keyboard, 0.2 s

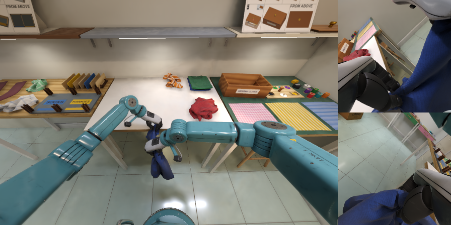R -70 544 235, 0 100 0, -100 0 7, 0, tips -5 47 118, 19 35 119, 8 49 126. L -80 537 383, 0 100 1, -100 0 -5, 1, tips 8 -36 124, 21 -50 125, 7 -54 126. Base. Head -1 46. Camera 1339, 0 72 69, 100 0 0

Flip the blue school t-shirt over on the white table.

L> x1
